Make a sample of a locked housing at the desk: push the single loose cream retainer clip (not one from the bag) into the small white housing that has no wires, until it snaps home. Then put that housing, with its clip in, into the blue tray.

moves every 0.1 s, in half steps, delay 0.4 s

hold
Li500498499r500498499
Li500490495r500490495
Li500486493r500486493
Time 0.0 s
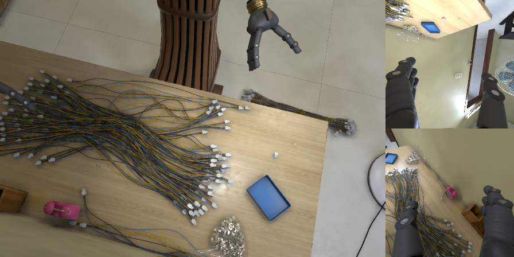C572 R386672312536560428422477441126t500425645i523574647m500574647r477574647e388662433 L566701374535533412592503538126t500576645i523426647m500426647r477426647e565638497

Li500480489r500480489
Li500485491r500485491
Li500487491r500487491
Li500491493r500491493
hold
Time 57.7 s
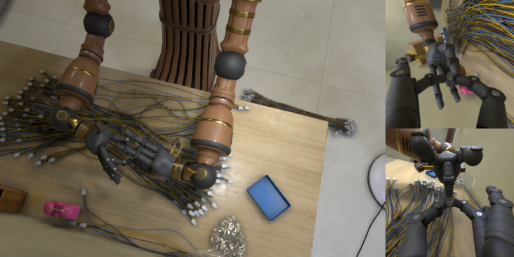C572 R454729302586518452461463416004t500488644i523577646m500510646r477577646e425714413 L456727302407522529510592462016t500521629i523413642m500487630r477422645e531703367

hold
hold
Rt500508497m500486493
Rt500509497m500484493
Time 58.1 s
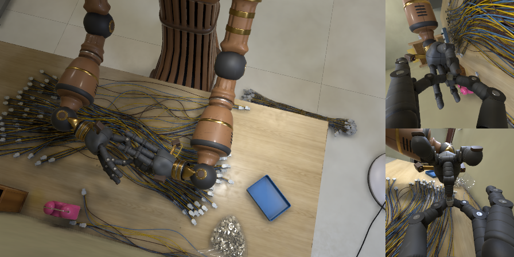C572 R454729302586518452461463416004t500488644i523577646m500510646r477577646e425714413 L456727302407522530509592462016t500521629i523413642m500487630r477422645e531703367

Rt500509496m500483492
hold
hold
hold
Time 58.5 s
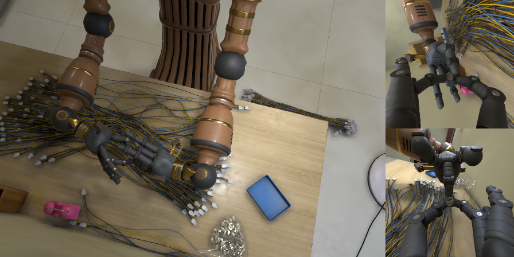C572 R454729302586518452461463416005t500487645i523577646m500510646r477577646e425714413 L456727302407522530509592462016t500521629i523413642m500487630r477422645e531703367

hold
hold
hold
hold
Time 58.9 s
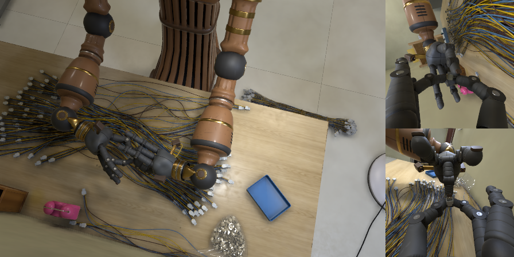C572 R454729302586518452461463416004t500488644i523577646m500510646r477577646e425714413 L456727302407522530509592462016t500521629i523413642m500487630r477422645e531703367

hold
hold
hold
hold
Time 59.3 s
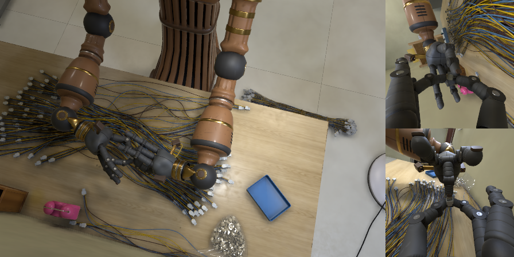C572 R454729302586518452461463416004t500488644i523577646m500510646r477577646e425714413 L456727302407522530509592462016t500521629i523413642m500487630r477422645e531703367

hold
hold
hold
hold
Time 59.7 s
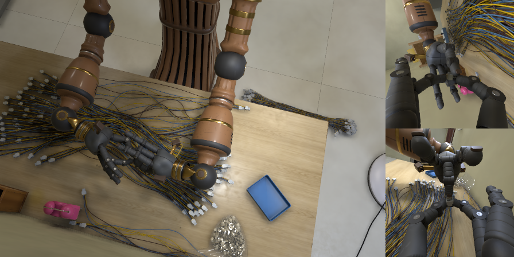C572 R454729302586518452461463416004t500488644i523577646m500510646r477577646e425714413 L456727302407522530509592462016t500521629i523413642m500487630r477422645e531703367

hold
hold
Rt500508497m500486493
Rt500503499m500494498
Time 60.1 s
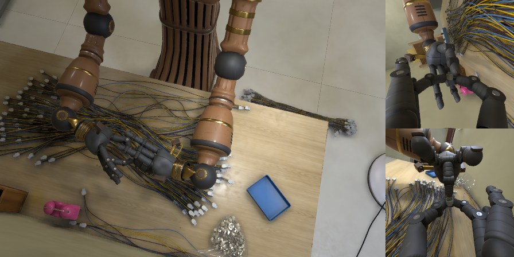C572 R454729302586518452461463416004t500488644i523577646m500510646r477577646e425714413 L456727302407522530509592462016t500521629i523413642m500487630r477422645e531703367

Rt500499500m500501500
Rt500498500m500502500
Rt500497500m500503500
Rt500496500m500503500
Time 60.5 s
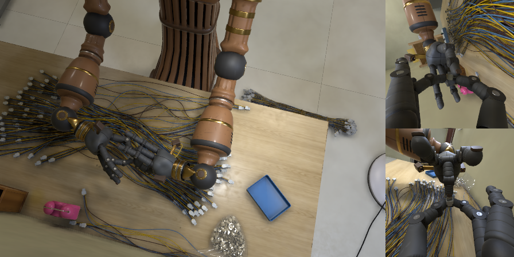C572 R454729302586518452461463416005t500488644i523577646m500510646r477577646e425714413 L456727302407522530509592462016t500521629i523413642m500487630r477422645e531703367

Rt500490500i500510495m500510500r500510495
R500500500i500517490r500517490 L499498502
Rt500494500i500517489r500517489
Ri500515489m500503500r500515489
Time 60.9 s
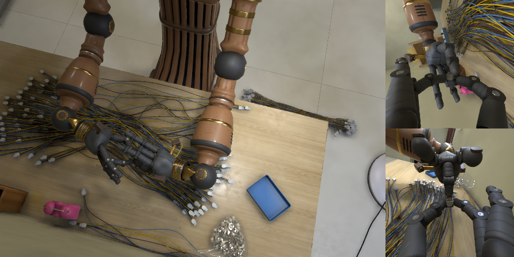C572 R454729302586518452461462416010t500485645i523577646m500513647r477577646e425714413 L456727302407522530510592462016t500521629i523413642m500487630r477422645e531703367

Ri500510492r500510492
Ri500507495r500507495
Ri500504497r500504497
R493498504
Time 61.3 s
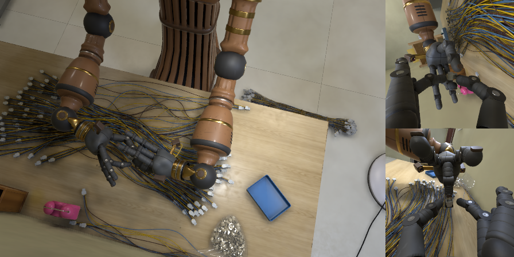C572 R454729302586518452461462416027t500477645i523593636m500522647r477593636e425714413 L456727302407522530510592462016t500521629i523413642m500487630r477422645e531703368

R485496508
R482496512
R480496511
R487496509
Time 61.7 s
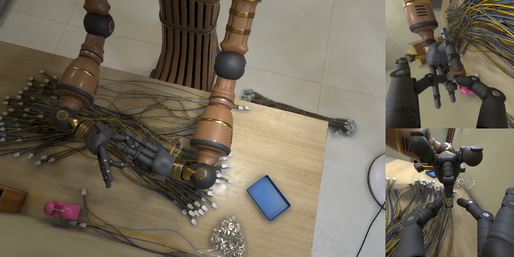C572 R454729302586518452461462416028t500476645i523603629m500522647r477603629e425714413 L456727302407522530509592462016t500521629i523413642m500487630r477422645e531703368

hold
hold
Lt500494497
hold
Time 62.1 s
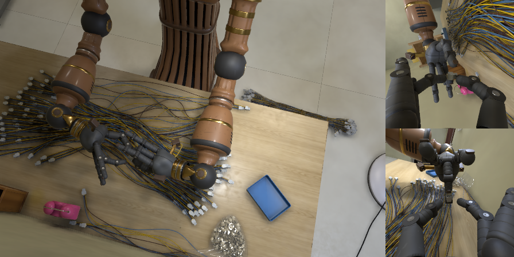C572 R450728304586518452461462416028t500476645i523603629m500522647r477603629e422715415 L456727302407522530509592462016t500521629i523413642m500487630r477422645e531703368

Lm500510495
R496500499
R494500498
hold
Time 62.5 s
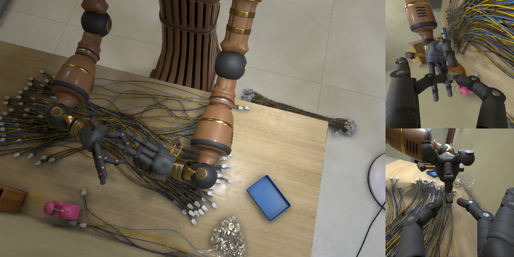C572 R451728304586518452461462416028t500476645i523603629m500522647r477603629e422715415 L456727302407522529510592462016t500521629i523413642m500487630r477422645e532703368

hold
hold
hold
hold
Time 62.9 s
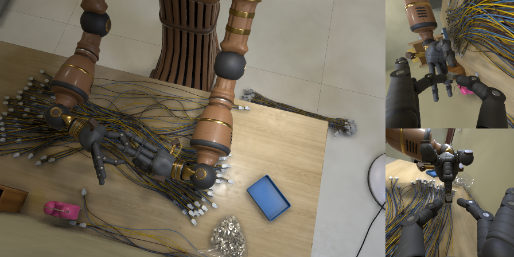C572 R450728304586518452461462416028t500476645i523603629m500522647r477603629e422715415 L456727302407522530509592462016t500521629i523413642m500487630r477422645e531703367

R502500501
hold
hold
hold
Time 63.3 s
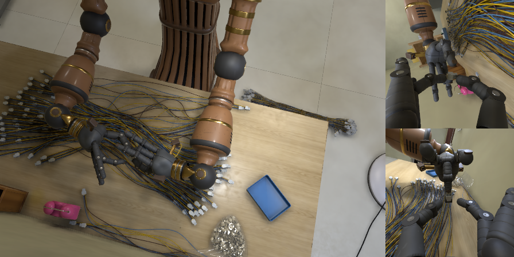C572 R450728304586518452461462416028t500476645i523603629m500522647r477603629e421715415 L456727302407522530509592462016t500521629i523413642m500487630r477422645e531703367

hold
hold
hold
hold
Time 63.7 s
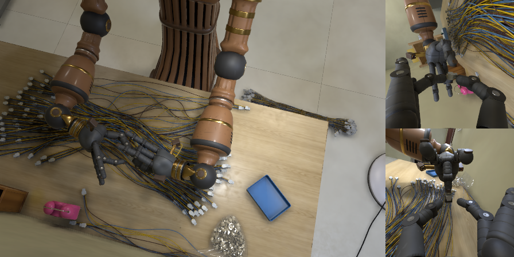C572 R450728304586518452461462416028t500476645i523603629m500522647r477603629e422715415 L456727302407522530509592462016t500521629i523413642m500487630r477422645e531703368

hold
hold
hold
hold
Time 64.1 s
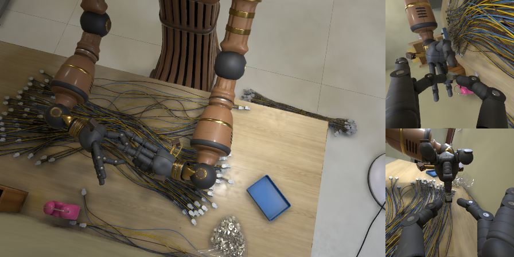C572 R450728304586518452461462416028t500476645i523603629m500522647r477603629e422715415 L456727302407522530510592462016t500521629i523413642m500487630r477422645e531703368

R499498502 L502498501
hold
R500500500 L500500500
R502500499 L501500498
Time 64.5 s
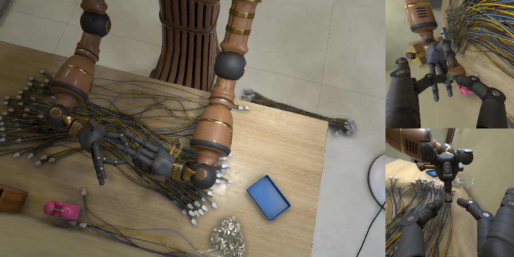C572 R450728304586518452461463416028t500476645i523603629m500522647r477603629e422715415 L456727302407522530509592462016t500521629i523413642m500487630r477422645e531703368

hold
R500498500
hold
hold
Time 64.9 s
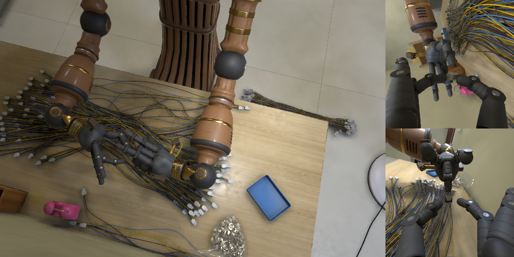C572 R450728304586518452461462416028t500476645i523603629m500522647r477603629e422715415 L456727302407522530510592462016t500521629i523413642m500487630r477422645e531703368

hold
hold
hold
hold
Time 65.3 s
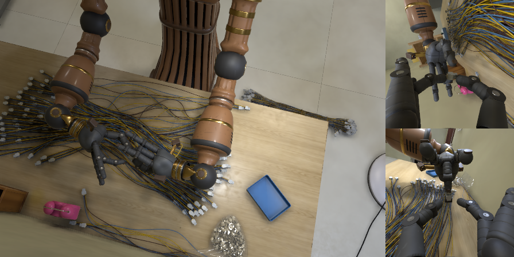C572 R450728304586518452461462416028t500476645i523603629m500522647r477603629e422714415 L456727302407522529510592462016t500521629i523413642m500487630r477422645e531703367

hold
hold
hold
hold
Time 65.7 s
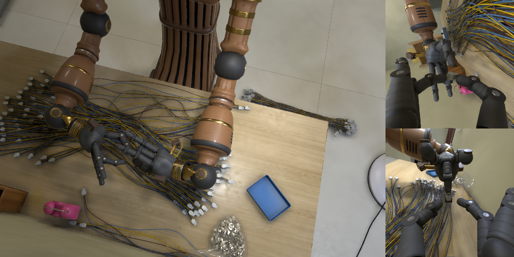C572 R450728304586518452461462416028t500476645i523603629m500522647r477603629e422714415 L456727302407522529510592462016t500521629i523413642m500487630r477422645e531703367

hold
hold
hold
hold
